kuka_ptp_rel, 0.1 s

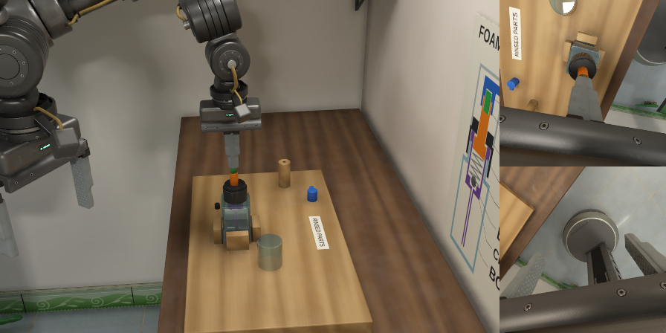R joints 149 25 -123 136 -49 34 -137, 359 -181 344, 0 0 -100, -42 -91 0, 110. L joints 113 32 -116 105 -71 15 82, 521 247 206, 1 0 -100, -98 -18 -1, 0. Torso joints 704. Base. Camera 682 -754 738, -11 87 -47, 99 11 -3

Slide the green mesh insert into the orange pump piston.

R: PTP_REL {A1 -0.02, A2 -0.02, A3 -0.02, A4 -0.08, A5 -0.02, A6 0.03, A7 -0.07}
L: PTP_REL {A1 -0.58, A2 -0.12, A3 -0.08, A4 -0.21, A5 0.26, A6 -0.47, A7 -0.05}
